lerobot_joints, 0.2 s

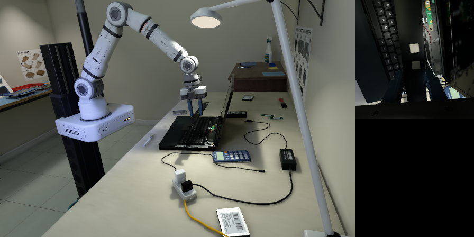R joints -17 32 102 0 41 -86, 591 161 139, 8 2 -100, 97 23 8, 35. Torso joints 454. Base. Camera 1113 -732 505, -54 76 -35, 83 55 -9
{"j1.pos": -17.0, "j2.pos": 32.3, "j3.pos": 101.9, "j4.pos": -0.4, "j5.pos": 41.2, "j6.pos": -86.3, "grip.pos": 32, "t1.pos": 454.2, "forward.pos": 0.0, "left.pos": 0.0, "turn_left.pos": 0.0}

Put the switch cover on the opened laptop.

{"j1.pos": -20.9, "j2.pos": 36.2, "j3.pos": 100.5, "j4.pos": -0.7, "j5.pos": 38.2, "j6.pos": -86.9, "grip.pos": 30, "t1.pos": 454.2, "forward.pos": -0.3, "left.pos": 0.0, "turn_left.pos": 0.0}
